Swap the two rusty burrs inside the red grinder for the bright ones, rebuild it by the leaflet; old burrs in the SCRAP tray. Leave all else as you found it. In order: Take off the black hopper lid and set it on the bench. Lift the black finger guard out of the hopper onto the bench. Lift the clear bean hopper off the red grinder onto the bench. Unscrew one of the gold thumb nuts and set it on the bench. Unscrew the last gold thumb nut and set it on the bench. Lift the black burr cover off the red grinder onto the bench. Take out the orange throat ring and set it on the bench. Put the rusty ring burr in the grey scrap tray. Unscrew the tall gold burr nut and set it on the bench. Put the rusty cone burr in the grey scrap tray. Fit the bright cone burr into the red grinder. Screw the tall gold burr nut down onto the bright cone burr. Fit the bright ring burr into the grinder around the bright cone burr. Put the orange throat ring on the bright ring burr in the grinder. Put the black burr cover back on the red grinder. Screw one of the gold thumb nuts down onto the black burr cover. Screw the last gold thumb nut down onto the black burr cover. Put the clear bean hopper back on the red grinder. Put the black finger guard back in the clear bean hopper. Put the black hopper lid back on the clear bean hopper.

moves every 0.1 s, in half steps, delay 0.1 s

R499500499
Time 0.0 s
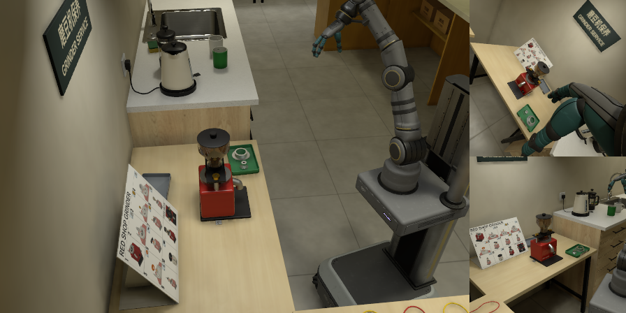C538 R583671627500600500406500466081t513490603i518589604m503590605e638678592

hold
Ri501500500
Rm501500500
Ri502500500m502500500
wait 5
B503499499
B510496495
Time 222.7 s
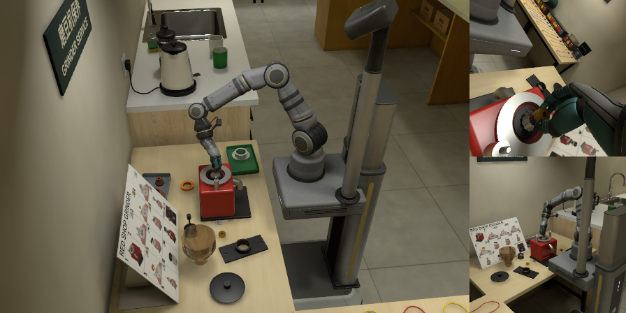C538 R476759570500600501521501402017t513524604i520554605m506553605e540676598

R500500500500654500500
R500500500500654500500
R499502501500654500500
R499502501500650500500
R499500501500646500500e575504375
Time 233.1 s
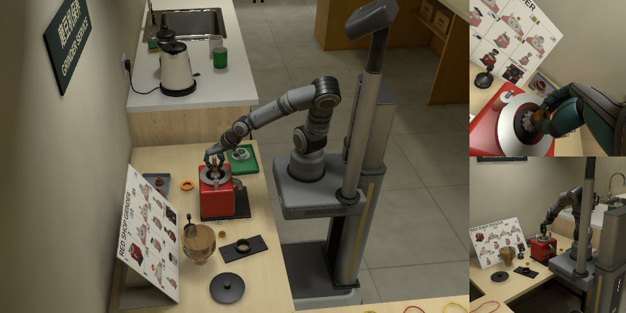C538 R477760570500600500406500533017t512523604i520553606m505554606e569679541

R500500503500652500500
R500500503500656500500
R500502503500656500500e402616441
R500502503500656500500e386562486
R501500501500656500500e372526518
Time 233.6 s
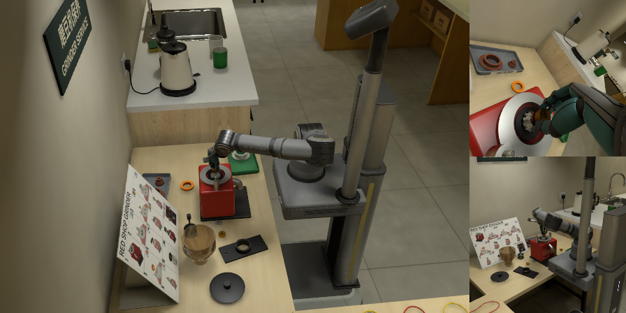C538 R476760570500600499483501598017t511524604i520552605m505554605e554707519

R501500501500656500500e368504541
R501500501500656500500e369486562
R501500501500656500500e381472578
R500498500499656499500t504521493e395468587
R500498500497646500500e416472580
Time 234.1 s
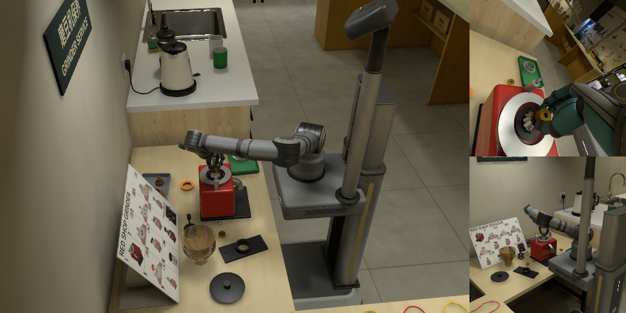C538 R477760570500600501581500559017t511523604i520552605m505553605e529706530

R500498500497628500500
R499498499499596501500
R499498499499558501500
hold
Rt504520494i498490497
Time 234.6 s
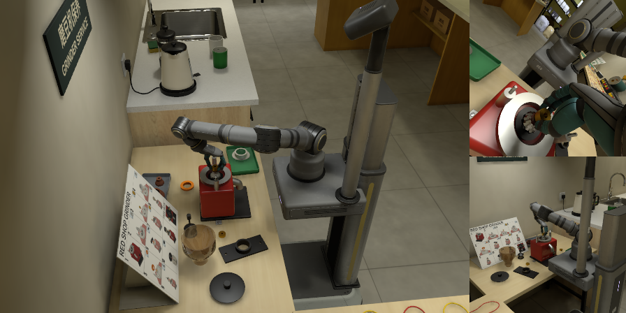C538 R477760570500600501599500489017t512523604i520552605m505553605e521704539

Rt503516496i499492498m500494498
Rm500494497
Rt502512497i499493498m500495498
R500498500500496500500t500505499i499497499m500498499
R500496500500490500500t500499500i499500500m499500500
R500492500500450500500t500499500i499501500m500501500
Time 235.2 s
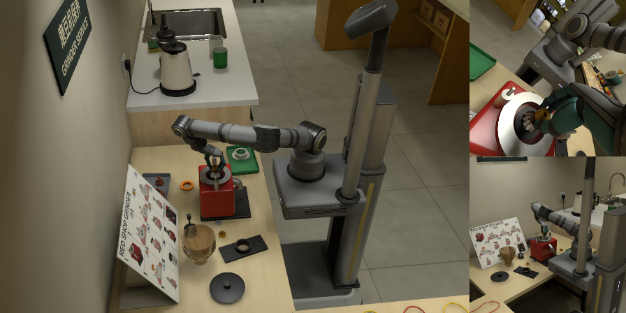C538 R477760570500600500599500488019t513523605i521554606m505554605e521704539

R500486503500404500500t500498500i500502500m500502500e542480475
R499480501500366500500i500502500m500502500
R499480501500350500500t500495500i500505500m500505500
R499484501500346500500i500506500m500505500
R500490503501344499500t500497500e620442473
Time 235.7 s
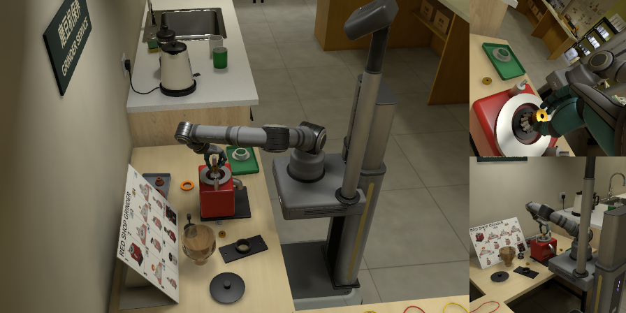C538 R477757570499600499581501558027t513519605i520558606m505558605e534698532

R500496503501342499500i500502500m501502500e628432493
R500498503503342500500
R499500501500342500500
R499500501500344500500
R499500501500344500500
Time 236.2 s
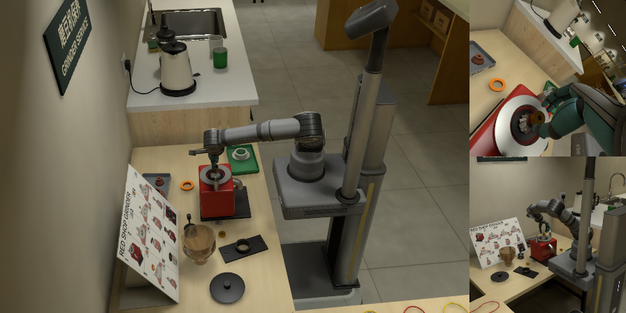C538 R476756570500600499483501599032t513517605i520561606m506561605e559683536

R500500500501346501500
R500502500501360501500
R501506499500378500500
R499506499500392500500e507464622
R499504499500402500500
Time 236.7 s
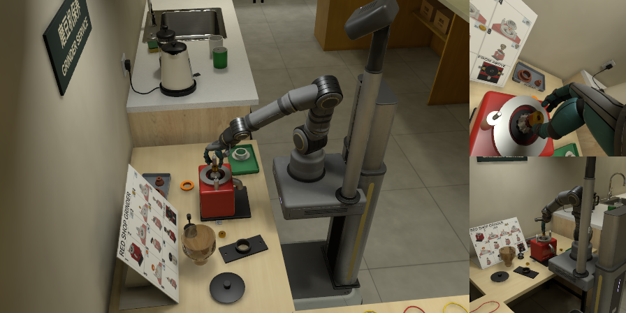C538 R477756570500600500408501539032t513517605i520561606m506561605e569669563

R497502503501410501500
R498502504501416501500
R498502504503416500500
R500500503500406500500
R499498501500392500500
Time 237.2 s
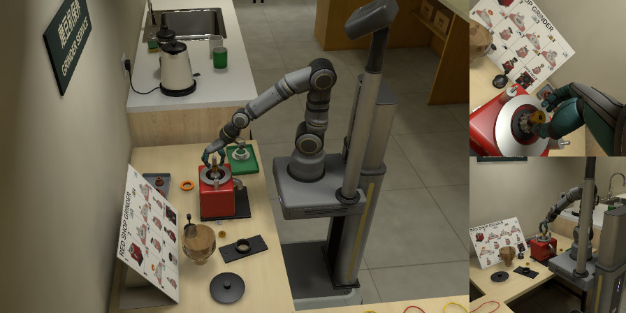C538 R477757570501600500403501477032t513517605i520561606m506561605e566667578

R496496501499378501500
R494496500500364503500
R497498500500352503500e386520510
R499500501499346501500
R500500503497344500500
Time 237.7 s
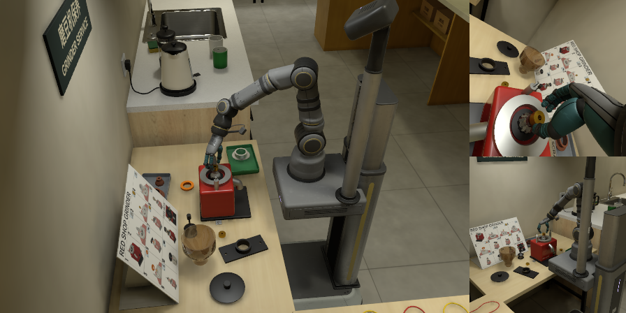C538 R476757570500600501459501409032t513517605i520561606m506561605e547670581

R501500501499344499500
R501502501499344499500
R501504501500344500500
R501508501499346499500
R501512501500346500500
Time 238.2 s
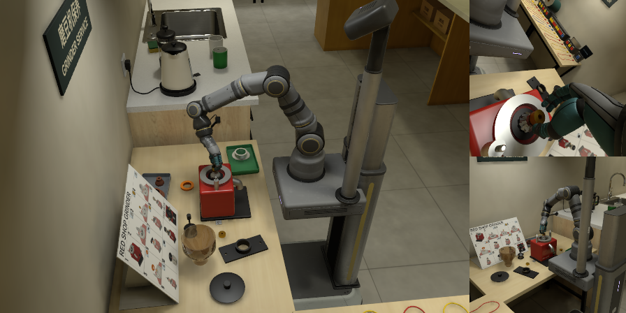C538 R477757570499600500564501423032t513517605i520561606m506561605e527679581

R500514500501356499500
R500514500501376499500e475520482
R499512501501404499500e483514511
R499508501500442500500e491508522
hold
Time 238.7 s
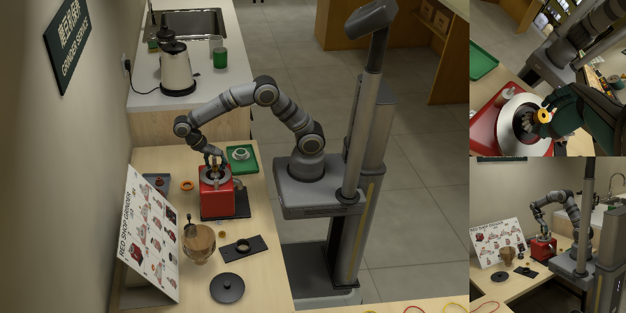C538 R477760570500600500600500504032t513517605i520561606m506561605e521684580

hold
hold
hold
Rt500506500i500494500m500496500
Rt500507500i500492500m500495500
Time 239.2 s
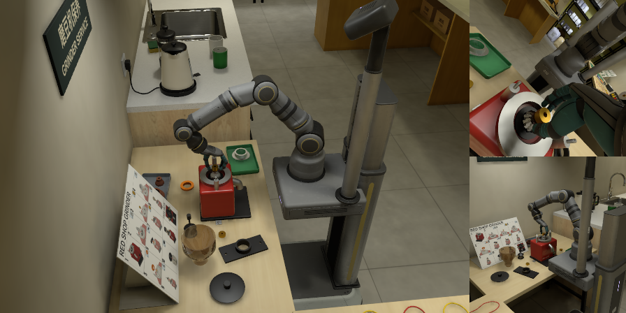C538 R477760570500600500599500510030t513518605i520560606m506561605e521684581

Rt500507500i500492500m500495500
Rt500506500i500492500m500495500
Rt500500499i499497499m500495500
Rt500504499i499495499m500499500
Rt501513496i498492497m499496498
Rt502521493i498488496m499493496
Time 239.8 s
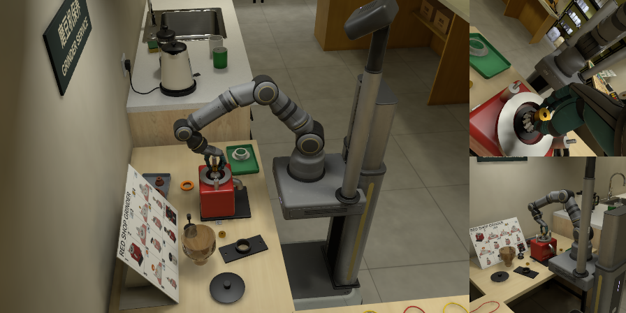C538 R477760570500600500599500510018t513523605i520553606m505555605e521684581

R499500501500508500500t502524491i498486495m499490495
R500498500500534500500t502523492m500491496
R500498500500568500500
R500498500500606500500
R500498500500630500500
R500498500500646500500t503519494i497489496m500493497
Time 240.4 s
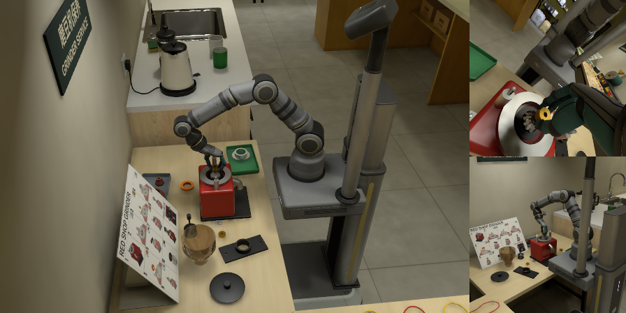C538 R477760570500600500596500471017t512524604i521553606m505554605e523683584

R500498500499652501500t503516495i497490497m500494498
R500498500499652501500
R499498499499652501500t504518494i497489496
R497498500499652499500t504521493i497488496m499492497
R497498500499652499500t504523492i497487496
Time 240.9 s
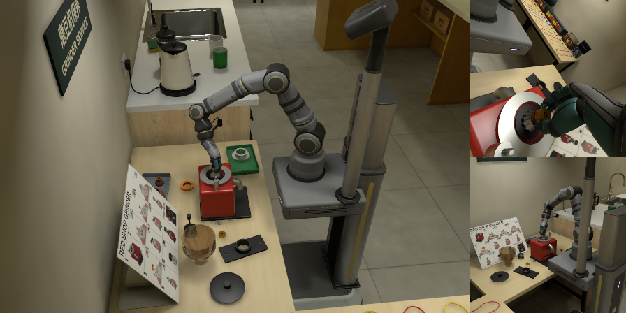C538 R477760570499600501520501402017t512524605i520553606m506554605e538673586

R497498500500652500500
R497498500500652500500i498486495
R497500500500654500500
R499500501499646501500
R499498501500624503500
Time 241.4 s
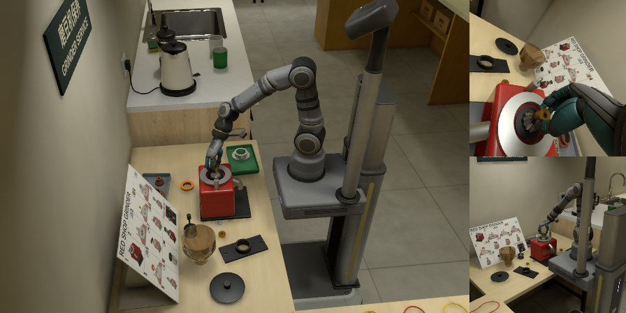C538 R477760570501600500422501437017t512524605i521552606m505553605e559667579

R499498501501602501500e550500459
R496496501501586501500
R496496501499582501500
R496496501499586501500
R496498501499592501500
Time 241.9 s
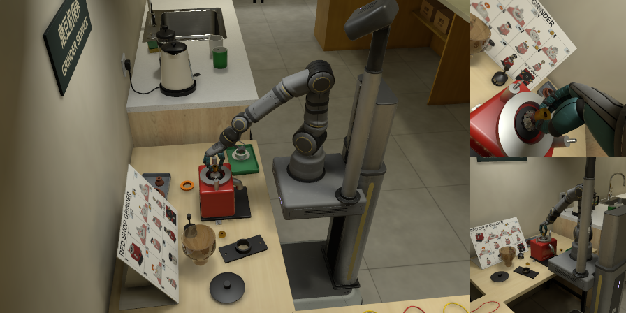C538 R477760570500600500400500503017t512524605i521552606m505554605e567668566

R496498501500604500500
R497498503500620500500
R497500503500638500500
R499500501500648500500
R499500501500654500500
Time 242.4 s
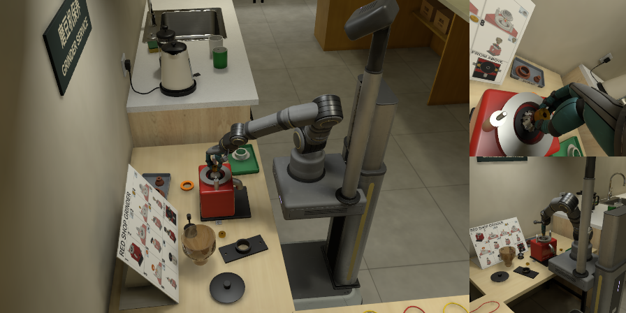C538 R477760570500600500433500574017t512524605i521552606m505553605e565689530

R499500501497654500500
R499500501499654501500
R500498500499654501500
R500498500499650499500t506524491e372546524
R500498500499640499500e384510548
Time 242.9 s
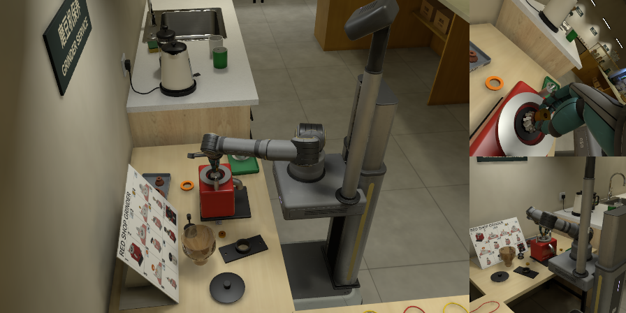C538 R477761571499600500535500594017t511523605i521551606m505553604e542707522

R500498500499626499500e403490557
R501498499497608500500e424478560
R499498499497592500500e442484552
R499498499497578500500e457480548
R499496499499568501500
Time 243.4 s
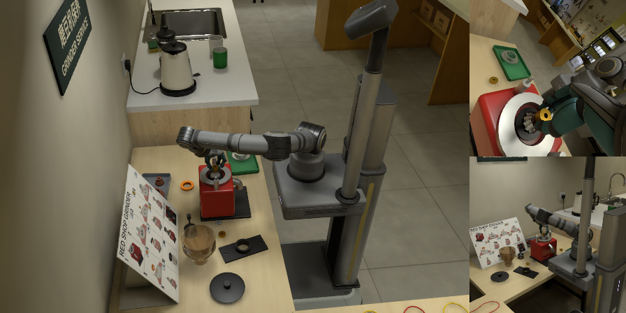C538 R477761571500600501592500538016t511523604i521551606m505553604e526705533

R499496499499562501500
R499496499499556501500
R499496499497552500500
R499496499497544500500
Rt508524491
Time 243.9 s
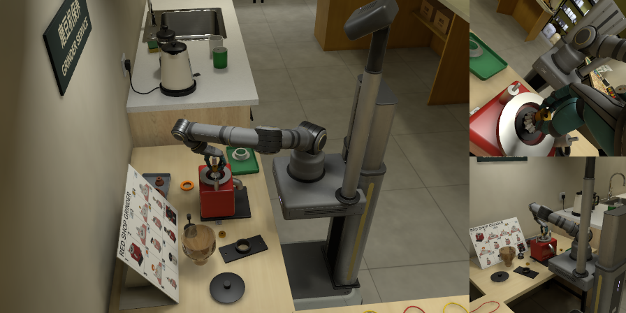C538 R477761571501600501600499497016t511524604i521551606m505553605e521705538

R499498499497514503500
hold
hold
hold
R499496499t505516495i498491497m500495498
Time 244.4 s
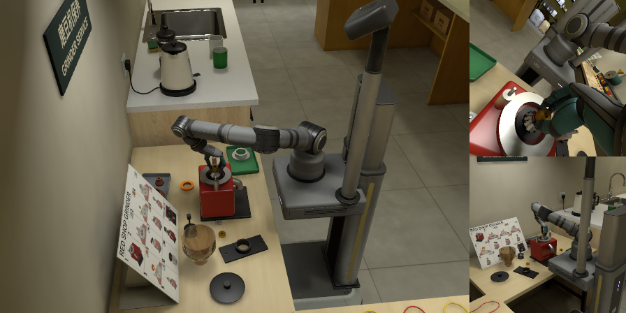C538 R477761571500600501599500487018t511523604i521552606m505554604e521705539

R499494499t501504499i499498499m500499499
Rt500499500i500501500m500501500
Rt500499500i500501500m500501500
Rt501499500i500502500m500502500
Rt501498500i500502500m500502500
Rt501494499i500509499m500507500
Rt501491500i499512500m500510501
Rt501493500i499510500m501508501
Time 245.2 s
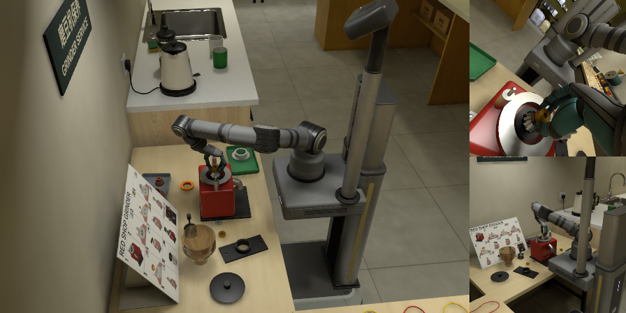C538 R477760570500600500599500487029t511518604i521559605m505560605e521705539

Ri499505500m501504500
hold
R500496500t501499500i500501500m500501500e501492504
R501480501t501493500i500506500m500507500e504484507
R500462506500498500500t500488500i500512500m500512500e507470516
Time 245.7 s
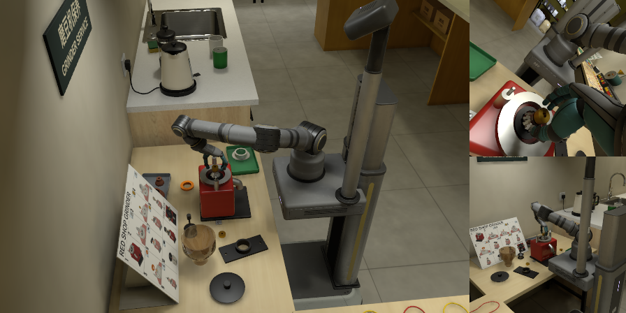C538 R477760570500600500599500488044t513511604i520567606m505567605e521704539

R501448524500492500500t500485500i500515500m500515500e505464523
R501448548500482500500e500466527
R501474586500468500500e492480529
R503506618500456500500e482494528
R503532639501450499500t500499500e475504529
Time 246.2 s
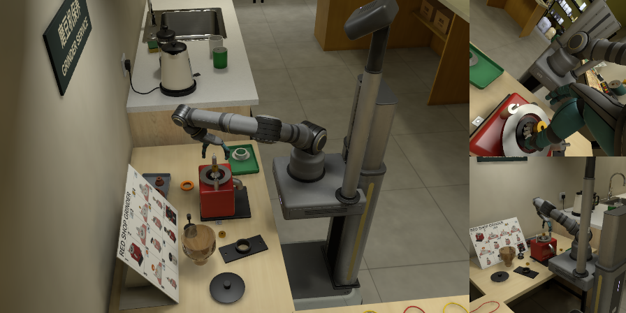C538 R477752581499600499600501502073t513496604i520582606m506582605e521698544

R505546646501446499500e474508527
R509552647501444499500e476508527
R516554646500444500500
R532554643501444501500
R547554639501442501500
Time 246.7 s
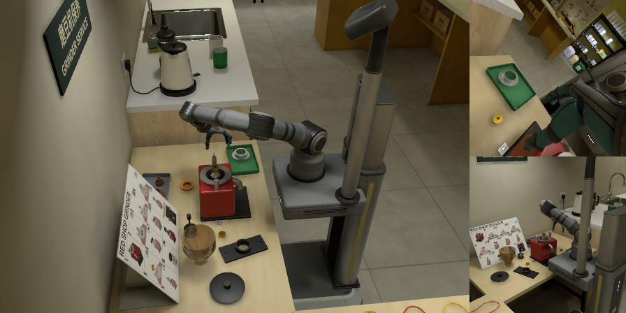C538 R479763611500600499592500540074t513496604i520582606m506582605e516699550

R563554632501442501500
R573554626501444501500
R580558622503446500500e500478527
R581564616503446500500
R573578602503452500500
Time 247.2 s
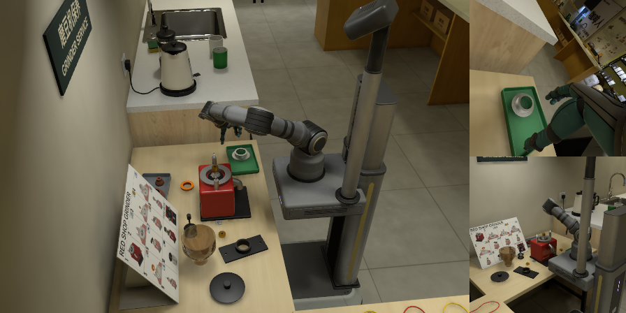C538 R494774637500600499569501572074t513496604i520582606m506582605e516696555

R559590581501462501500
R539590554501474501500
R523576531
R509550513
hold
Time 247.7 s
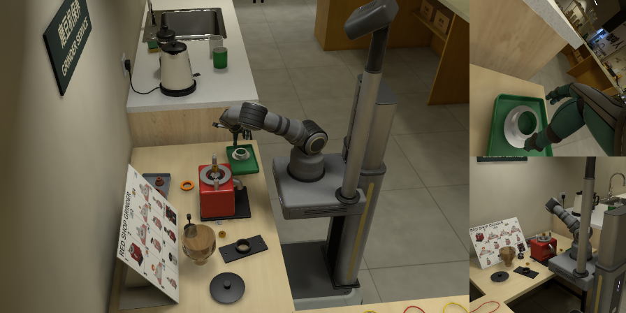C538 R502790648500600499555501584074t513496604i520582606m505582605e510699563

hold
R500502500500500500500
R500500500
hold
R500512500t500506500i500496500m500495500
R500534497
